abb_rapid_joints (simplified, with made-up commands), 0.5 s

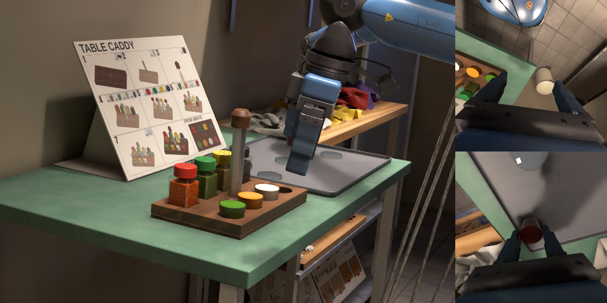R joints 46 32 39 5 -62 -28, 468 -596 44, 16 -6 -99, 34 94 0, 46. L joints 6 -33 134 0 -91 0, 267 238 174, 17 3 -98, -12 99 0, 94. Torso joints 830. Base. Camera 46 1284 422, 30 -93 -23, -94 -32 8
T_ROB_R: MoveAbsJ [46.2,31.7,38.8,4.7,-61.8,-28.3], v10, fine, tool0;
T_ROB_R: g_MoveTo 45.6;
T_ROB_L: MoveAbsJ [6.5,-33.5,134.3,-0.3,-90.8,0.5], v10, fine, tool0;
T_ROB_L: g_MoveTo 94.0;
Set_torso [830.2];
Set_base [0.0,0.0,0.0];

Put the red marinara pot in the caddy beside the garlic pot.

T_ROB_R: MoveAbsJ [44.8,23.8,56.6,4.6,-71.2,-26.6], v150, fine, tool0;
T_ROB_R: g_MoveTo 43.4;
T_ROB_L: MoveAbsJ [6.8,-33.6,134.3,-0.2,-90.7,0.1], v10, fine, tool0;
Set_base [0.0,0.2,0.0];
